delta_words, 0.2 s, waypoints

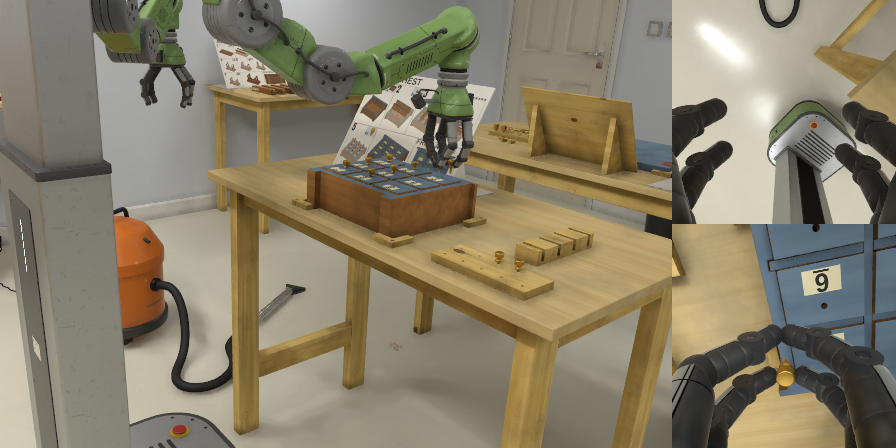R 234 291 1279, 0 100 0, -48 0 88, 0, tips 18 -8 146, 18 5 146, -18 15 146, -18 -13 147. L -441 260 1736, 0 100 0, 98 0 -21, 83, tips 18 49 146, 18 -50 146, -18 -49 147, -18 50 147. Base. Camera 435, 1 32 95, 100 -4 0

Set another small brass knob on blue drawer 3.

R left 5 down 2 away 40 ccw 7t500503499i500497499m500494499r500505498 L right 0 tipaway 0 open 1t500501500i500500500m500499499r500501500
